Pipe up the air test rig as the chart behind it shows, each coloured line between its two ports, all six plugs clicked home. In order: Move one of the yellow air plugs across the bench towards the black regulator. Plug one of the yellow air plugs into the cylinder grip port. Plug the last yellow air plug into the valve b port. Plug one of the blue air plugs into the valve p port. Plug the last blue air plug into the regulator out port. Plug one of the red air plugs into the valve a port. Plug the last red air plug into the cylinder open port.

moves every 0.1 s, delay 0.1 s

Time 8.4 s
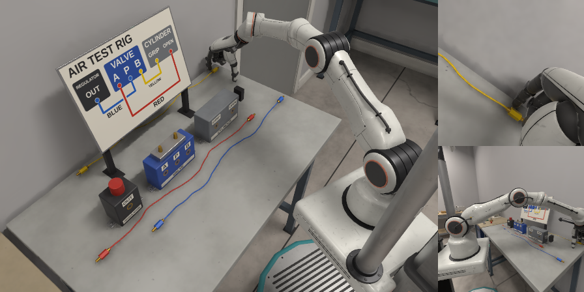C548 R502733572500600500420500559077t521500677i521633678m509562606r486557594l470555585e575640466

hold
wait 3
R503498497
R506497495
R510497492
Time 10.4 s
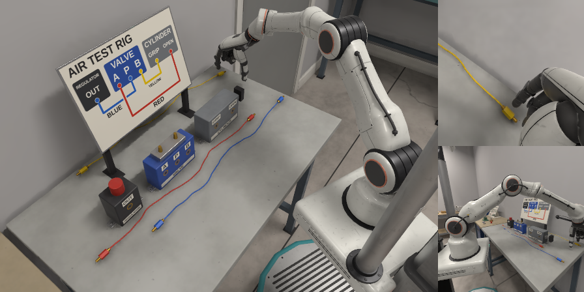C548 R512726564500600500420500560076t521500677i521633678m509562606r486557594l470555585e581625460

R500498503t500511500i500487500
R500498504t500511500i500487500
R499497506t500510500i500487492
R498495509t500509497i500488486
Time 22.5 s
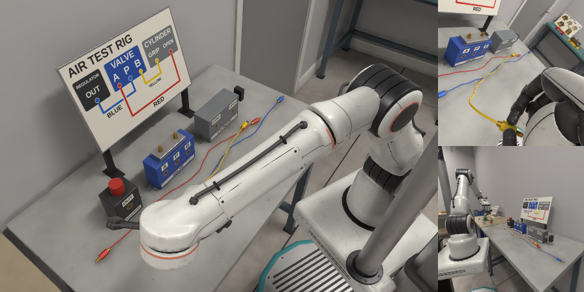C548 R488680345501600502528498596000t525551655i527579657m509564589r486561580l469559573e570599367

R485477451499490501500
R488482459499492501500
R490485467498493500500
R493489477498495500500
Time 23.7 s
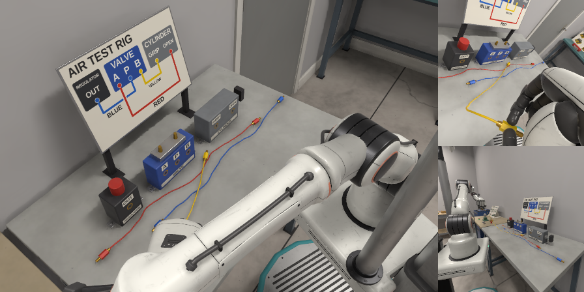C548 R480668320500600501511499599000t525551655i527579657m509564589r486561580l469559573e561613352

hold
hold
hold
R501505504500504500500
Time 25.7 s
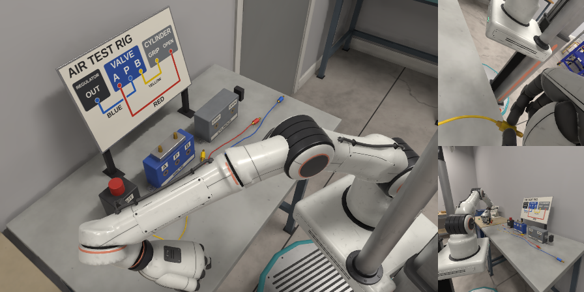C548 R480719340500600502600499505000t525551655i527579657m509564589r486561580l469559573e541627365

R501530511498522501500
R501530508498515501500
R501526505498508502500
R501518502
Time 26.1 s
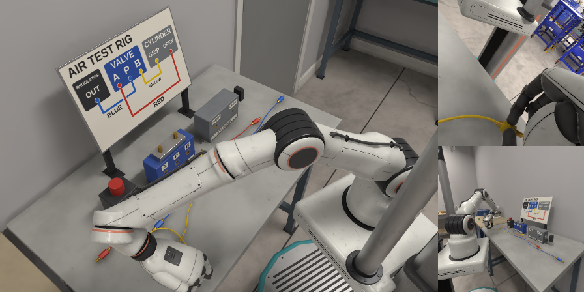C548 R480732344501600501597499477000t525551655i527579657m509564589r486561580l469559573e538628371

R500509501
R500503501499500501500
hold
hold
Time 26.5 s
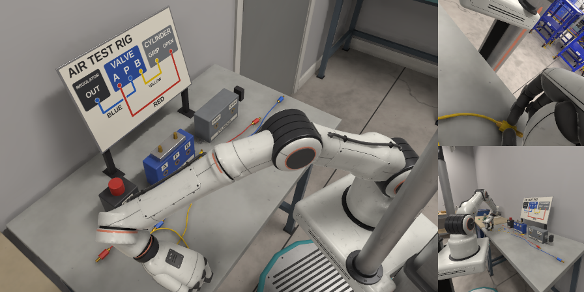C548 R480736344500600500597500475000t525551655i527579657m509564589r486561580l469559573e537629372

R501501500t503510495i501490494
Rt500501500i500499500
R501501500t500499500i500501500
Rt500498500i500502500
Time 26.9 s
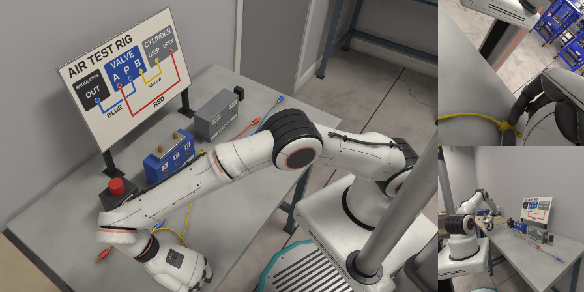C548 R480737344500600500597500475000t525550655i527579657m509564589r486561580l469559573e537629372

Rt500498500i500502500
Rt500497500i500503500
Rt500492500i499510500m500498506r500497504l501498503
Rt500491500i498511499m500497510r500496505l501497505
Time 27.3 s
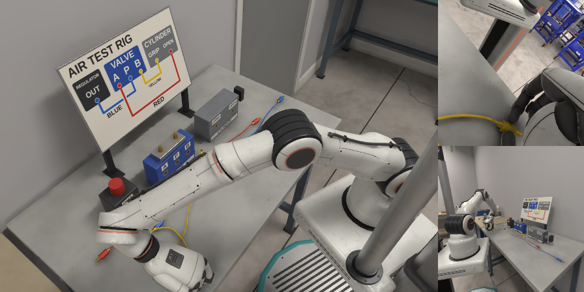C548 R480737344500600500597500475005t525547655i527583657m509564589r486561580l469559573e537629372

Rt500495499m500498511r500498508l501498508
Ri498502500m499500508r500499505l501499506
Rt499501500i499500500m499501506r500500503l501499505
Rr500500503l500500503
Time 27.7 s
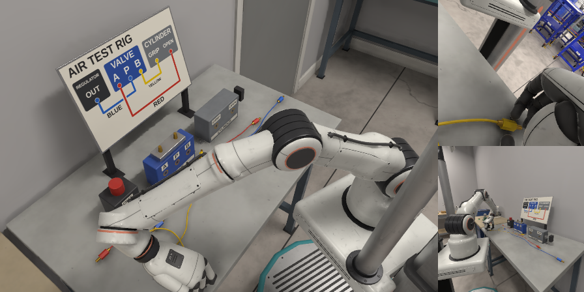C548 R480737344500600500597500475016t525540654i525592657m509562602r486557588l470556581e537629372

Rt500501500m500500502r500500503l500500503
Rr500500503
Rt500499500i500501500r500500503
R502492500t499495500i499505500
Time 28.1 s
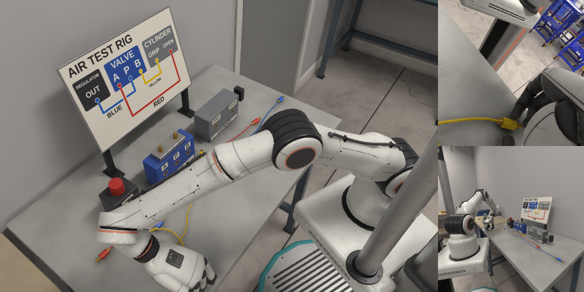C548 R480737344500600500597500475015t524541655i524592657m509562605r486557592l469556585e537629372

R504482500
R504472506500498500500
R503468515501495499500t500499500
R504476533502491499500
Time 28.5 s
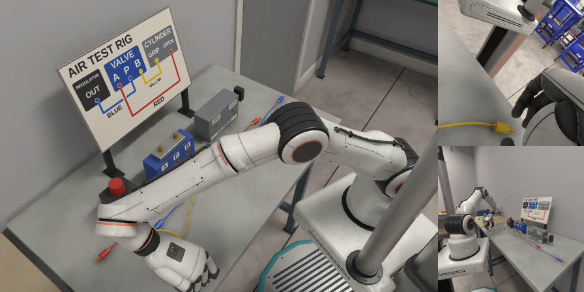C548 R481728346499600500597501477022t523537655i524597657m509562605r486557593l469556585e540625373

R505489550503487499500
R506498559504484499500
R507500560505483499500
R507501560505483499500
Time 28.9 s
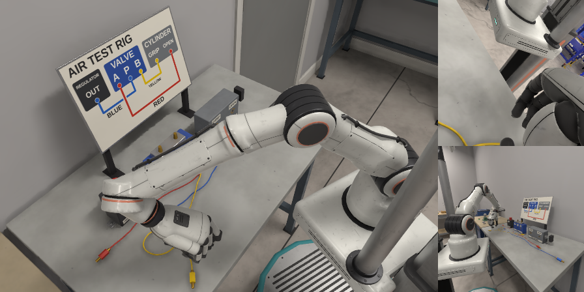C548 R483724367499600503600501498022t524536655i524597657m509562605r486557593l469556585e543619378

R507501561505483499500
R507502562506484500500
R507502562506484500500
R507501561505483500500
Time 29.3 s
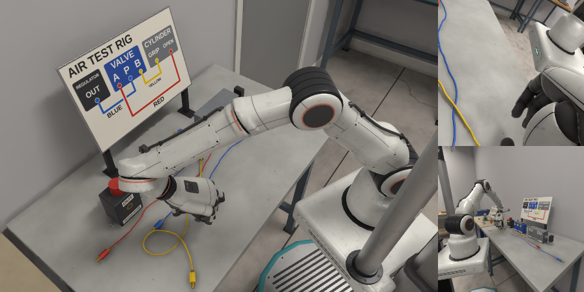C548 R485725394497600508597501523022t524536655i524597657m509562605r486557593l469556585e546613385

R508500561505483500500
R508500560505483501500
R508501562505483501500
R508501561505484502500
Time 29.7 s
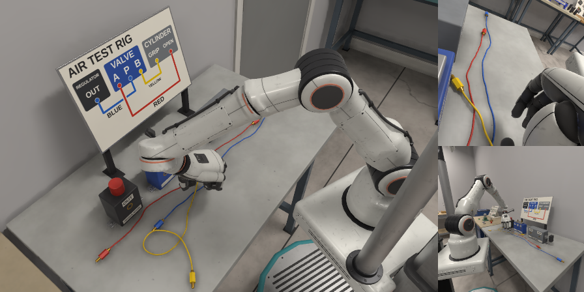C548 R487725421493599511588501547022t524536655i524597657m509562605r486557593l469556585e552608392

R507501558505484502500
R507500551504486501500
R506500543503488501500
R504500532503491501500
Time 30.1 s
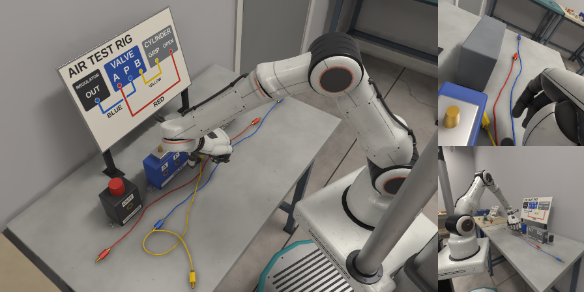C548 R489726445488598513575501566022t524536655i524597657m509562605r486557593l469556585e558603399

R503499521503494501500
R503500511
R502499504
hold
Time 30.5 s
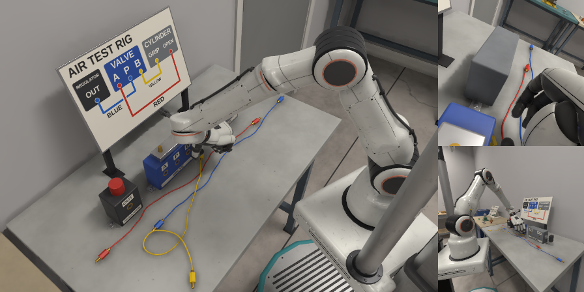C548 R490726453486598514570500572022t524536655i524597657m509562605r486557593l469556585e560601402

R501499500
hold
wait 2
R501500499
hold
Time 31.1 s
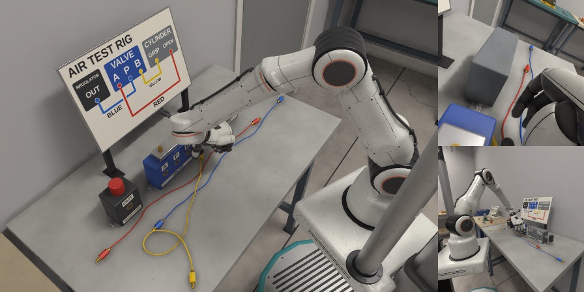C548 R490726453486598515570500571022t524536655i524597657m509562605r486557593l469556585e560601402

hold
hold
R499502500t500498500i500502500
R496507501501500501500
R492512501502501501500
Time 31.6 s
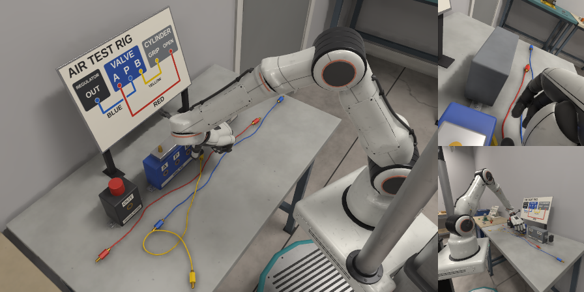C548 R490726453486598515570500571023t524536655i524598657m509562605r486557593l469556585e560602402

R491514501
R494514501501501500500
R497513501
R500510500
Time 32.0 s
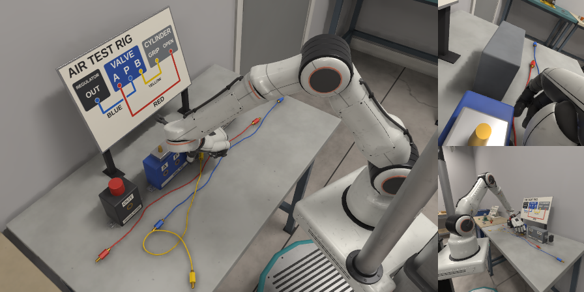C548 R486733453486598517571498570025t523535655i524599657m509562605r486557593l469556585e554606402

R501506500
hold
R501499500500500501500
hold
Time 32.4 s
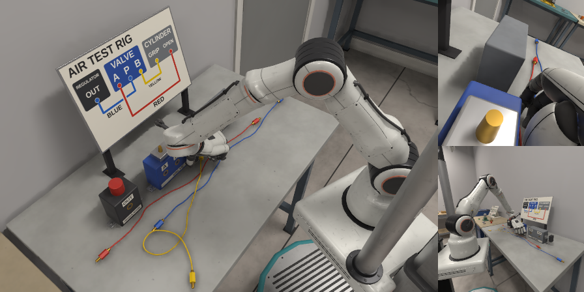C548 R486736453486597517571498570025t523535655i524599657m509562605r486557593l469556585e552608402

hold
R502500499
R502501499
R501503499
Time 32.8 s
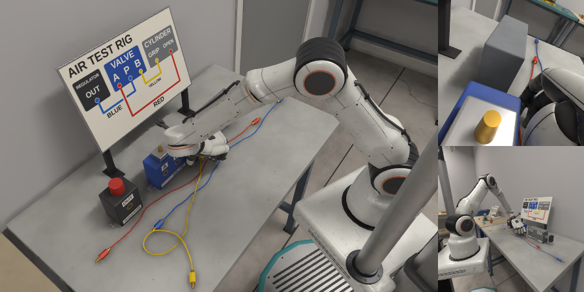C548 R486736453485597517571499570025t523535655i524599657m509562605r486557593l469556585e552608402

R501504500
R501504500
R501503500
R501503500
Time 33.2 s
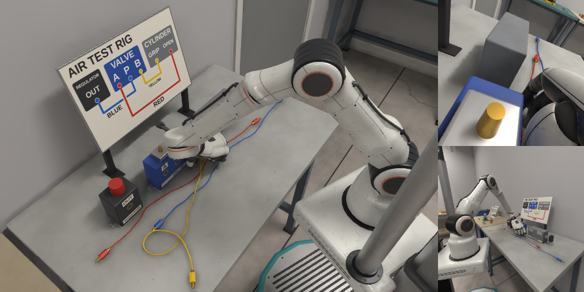C548 R485738453485597517571498570025t523535655i524599657m509562605r486557593l469556585e551609402

R501499500
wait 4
Ri500499500
Rt501507500i501495500
Rt501506500
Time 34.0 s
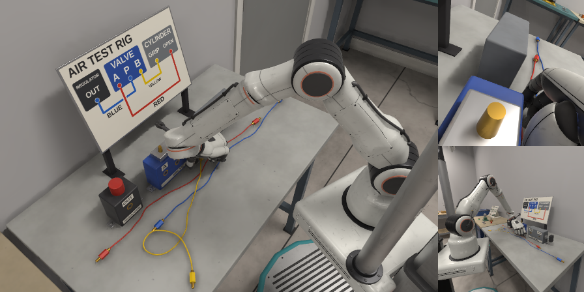C548 R485738453485597517571498570025t524534655i524599657m509562605r486557593l469556585e551609402

R501498500i500495500
Ri500495500
Rt500501500i500495500
Rt500502500i501495500
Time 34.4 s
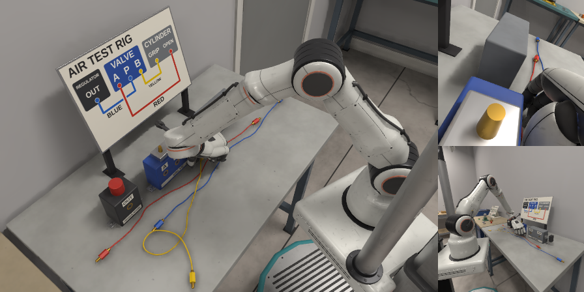C548 R485738453485597517571499570016t524540655i524593657m509562605r486557593l469556585e552609402

Rt500503500i501495500
Rt500503500i501494500
Rt500503500i500494500
Rt500499500i500499500
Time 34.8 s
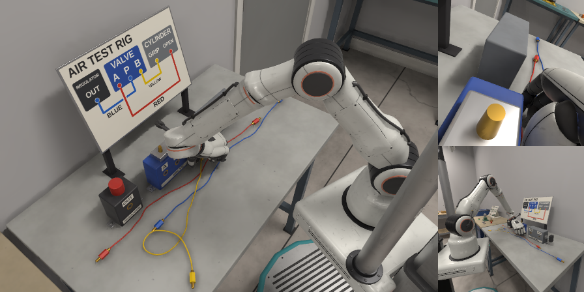C548 R485738453485597517571499570010t525543655i525587657m509562605r486557593l469556585e552609402

Rt500502499i500497498m500500499r500500499l501500499
Rt500503498m500500497r500500497l501500497
Rt500504498i500496498m500500496r500500496
R502497499t500504499i500496499l500501497
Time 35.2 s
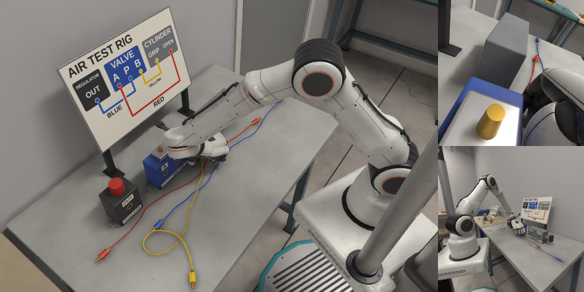C548 R485738453485597517571499570007t524545654i525583656m509561603r486557592l470556583e552609402

R503493498m500500498r499501498
R505488497t500504500i500496499m500500498r499501498l500501498
R509484494t501504499i501496499m500501498r500501498
R513481491500500499500t501505499i501495499m500501498l501500498
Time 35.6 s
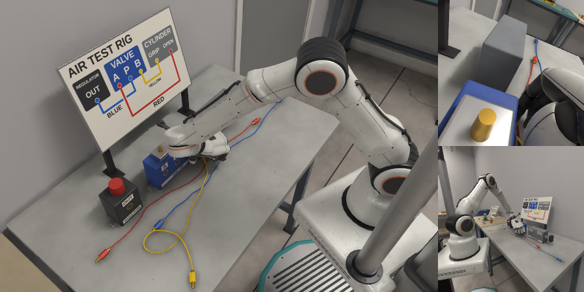C548 R486735453485597517571499570002t524548654i526580655m509561600r486558589l470557580e553607402

R512484492t501506498i501495498r500500498
R506492496t501507498i501494498m500500499
R502498499t501508497i501493497m500500499l500500499
Rt501509497i501492497m500500498r500501499
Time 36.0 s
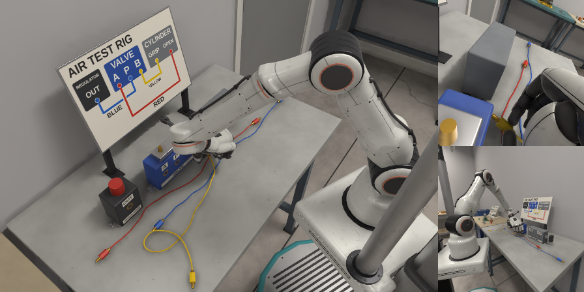C548 R491729450485597517571498570000t524549654i526579656m509562598r486558586l470557578e559603400

Rt501510496i501491496m500500497r500501497l500501498
R502499500m500500496r500501496l501501497
R506498501m500500496l501501497
R509498502m500501496r499501497l500501497
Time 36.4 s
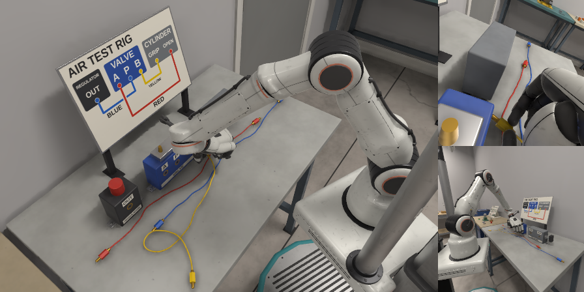C548 R490729450486598517571498570000t524549655i526579657m509562594r486559584l469558576e558603400

R511497502500499501500
R512497502500498500500m500501498r499502498l500501498
R514497503500498500500
R516497503t502512494i502489494r500501499
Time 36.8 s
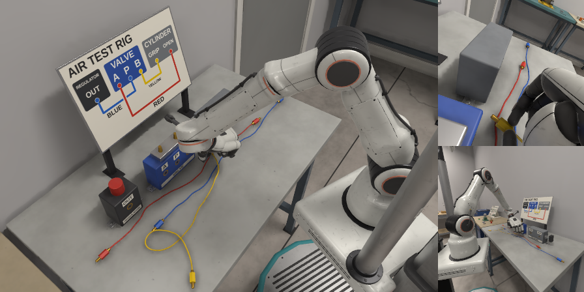C548 R495728451485597517570498571001t524549655i526579657m509563590r485560581l469559573e562600400

R518496504500498500500t502510496i502491496r500501499
R519496504t502512494i502489494
R521496505500498500500t502513494
R522496505500498500500t502515493i502487493
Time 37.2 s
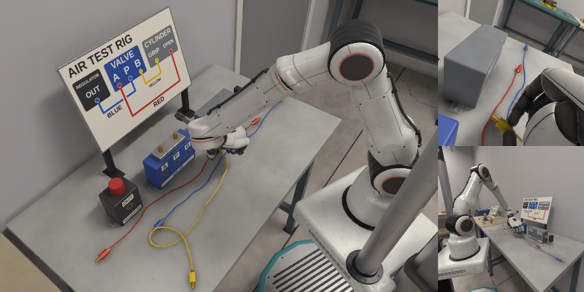C548 R502727452485597516568499573001t524549655i526578657m509564589r486561580l469560572e568597400

R524495505499498500500t502517491i503485491
R524495505499497500500
R523496505t503518491i504484491
R521496504500498500500t503519490i504483490
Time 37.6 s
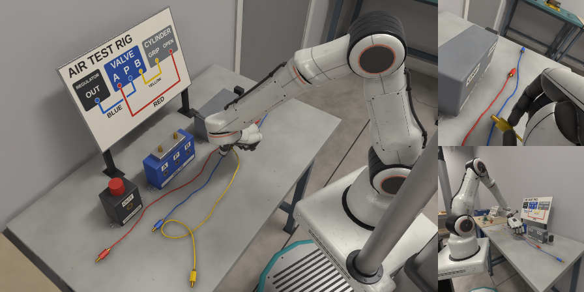C548 R511726455483598514565500576000t524549655i526578657m509564589r486561580l469560572e577592400

R518496504500498499500
R517497504500498499500t504519490i497483489
R515497504t504518490i504484490
R514497503500499500500t503517491i503486491
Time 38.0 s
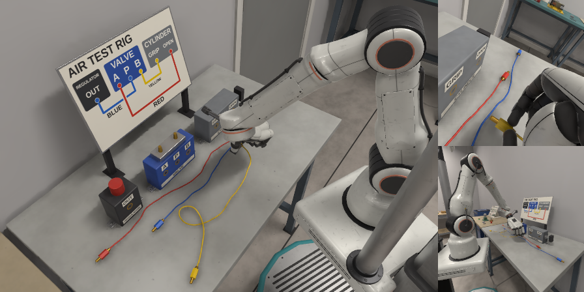C548 R519725457483598513562500578000t524550655i526578657m509564589r486561580l469560572e583590400

R511498502i503485491
R508498501t503513493i502489493m500501499r500501499l500500499
R507498501t503511495i502491495
R507498502500499500500t503510495i502492496r500500499
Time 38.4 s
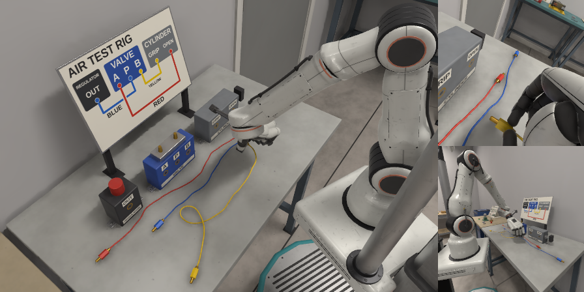C548 R524724458483598513561500579000t524550655i526578657m509564589r486561579l469560572e588588399

R505499502l501500500
Ri501492496
hold
hold
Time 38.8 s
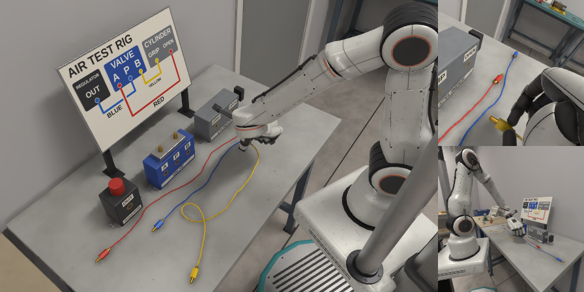C548 R526724458483598513560500580000t525550655i527578657m509565589r486561579l469560571e589588399

hold
hold
hold
hold
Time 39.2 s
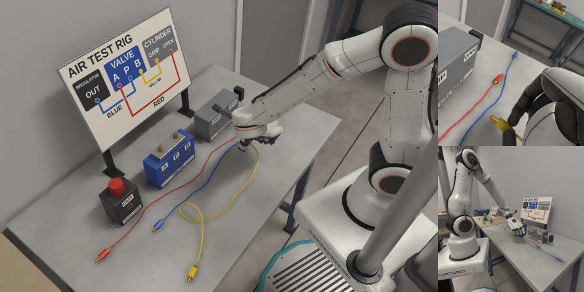C548 R525724458483598513560500580000t525550655i526578657m509565588r486561579l469560571e589588399

hold
hold
hold
hold
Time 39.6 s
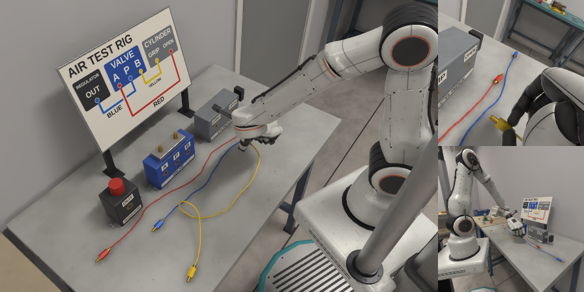C548 R525724458483598513560500580000t525550655i526578657m509565588r486561579l469560571e589588399

hold
hold
hold
hold
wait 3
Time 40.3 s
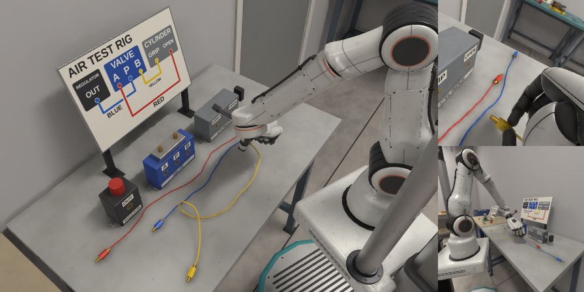C548 R525724458483598513560500580000t525550654i526578657m509565588r486561579l469560571e589588399

hold
hold
hold
Rt501509496
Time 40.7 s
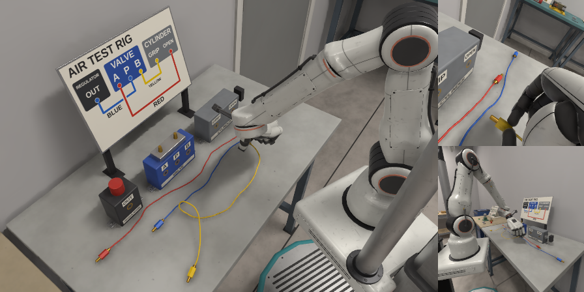C548 R525724458483598513560500580000t525550654i526578657m509565588r486561579l469560571e589588399

hold
R496499504500498499500
R490500508499496498500
R484500513498494497500
R480501517498493497500
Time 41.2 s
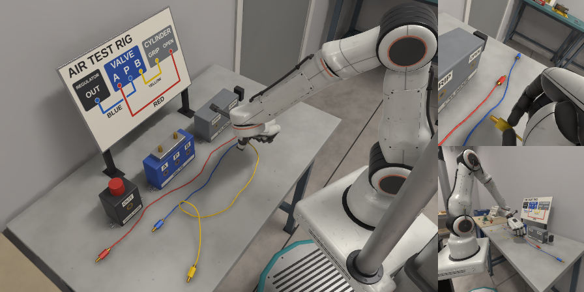C548 R523724460484598512558500581000t525550654i526578657m509565588r486561579l469560571e587589400

R476500519499494498500
R476500520499495498500t501510495i502489493l501500501
R479499517t501512494i503488492
R484499513t501514493i503486491
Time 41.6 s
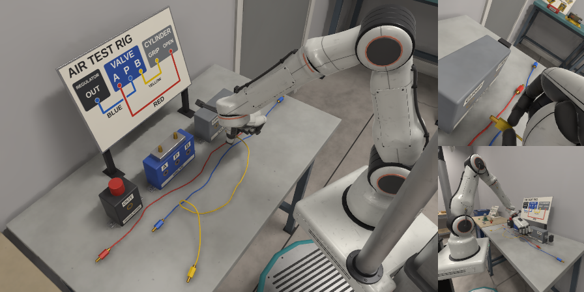C548 R513724467488599508550499587000t525550654i526578657m509565588r486561579l469560571e580592404

R490499508501500501500t501516492i503484490
R494499505
Rt501514494i503486492
Rt501510496i502490494m500500499l500500499
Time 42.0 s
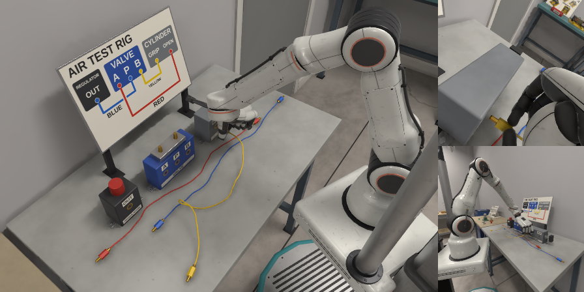C548 R507724472488599508550499587000t525550654i526578657m509565588r486561579l469560572e575594407

Rt501508497i502491495
Rm500499500l501500500
Rl501500501
R501499500
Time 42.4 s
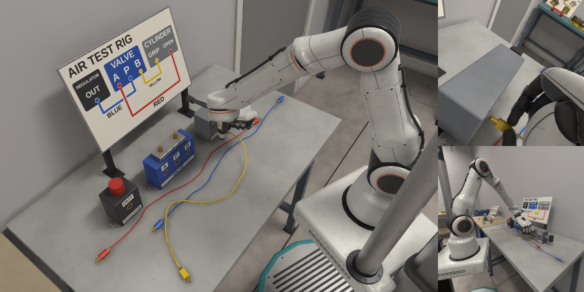C548 R507724472488599508550499587000t525550654i527578657m509564588r486561579l468560571e575594407

hold
hold
R500499501
R498499502
R497499503
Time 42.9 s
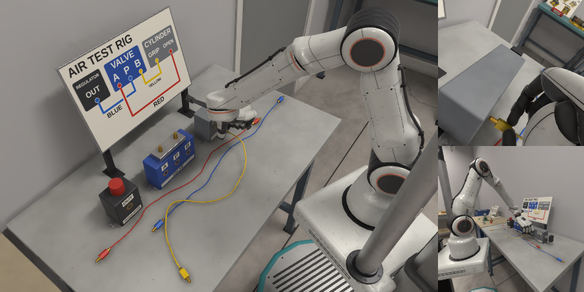C548 R507724472488599508550499587000t525550655i527578657m509564588r486561579l469560572e575594407

R497499503
R497499503t501510496i501490494m500500501
R497498503t502512495i501488493
Rt503514493i502486491
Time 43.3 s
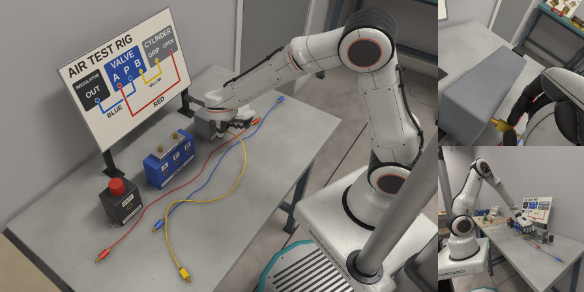C548 R506724473488599508550499587000t523550655i526578657m509564589r486561579l469560572e574595407

R501500500t504516492i503484490
Rt504517492
R501499500
hold
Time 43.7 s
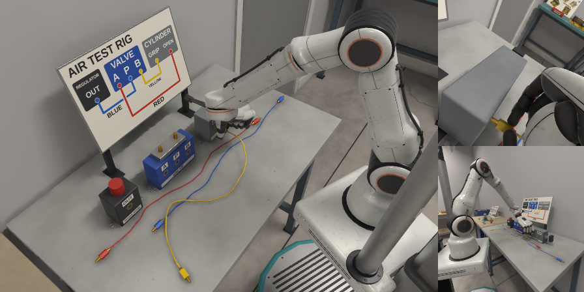C548 R506724473488599508550499587000t524550655i526578657m509564589r486561579l469560572e574594407

R500499500
hold
Rt504519490i504481488
R501498499
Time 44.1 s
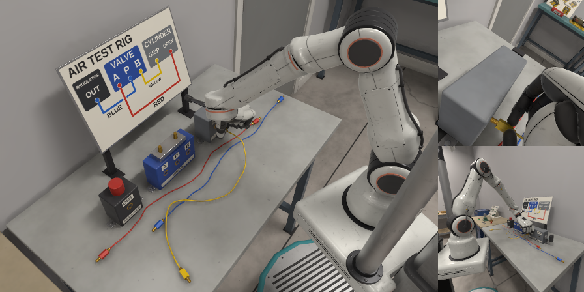C548 R506724473488599508550499587000t524550655i526578657m509564589r486561579l469560572e574594407

R502499499
R503500499i504482488
R503501500t503515493i503486491m500501499
R500500502t502511495i502490494m500501498r499501499l500501499
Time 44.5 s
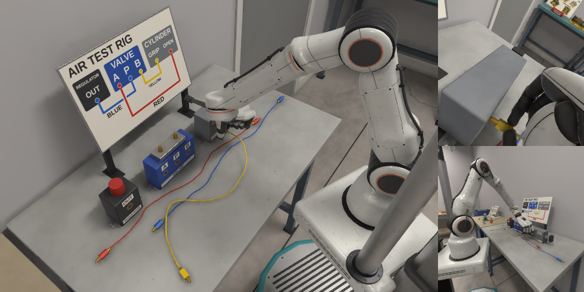C548 R506724473488599508550499587000t524550655i526578657m509564589r486561579l469560572e574594407

R498500503t502509496i502491495
R497499503m500499500l501500500
R496499503t503512494i502489493r500500501l501499501
R501500500t503514493i502487492m500500501
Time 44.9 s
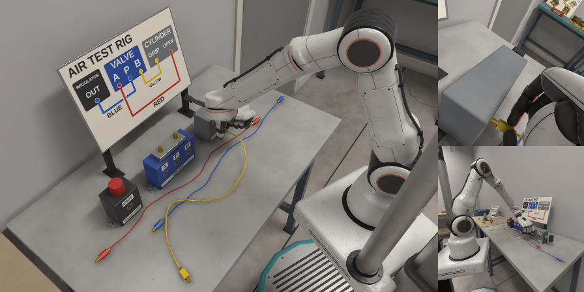C548 R506725473488599508550499587000t524550655i526578657m509564588r485562578l468560571e574595407

R502500499t504515492i503486491
Rt503515493
hold
hold
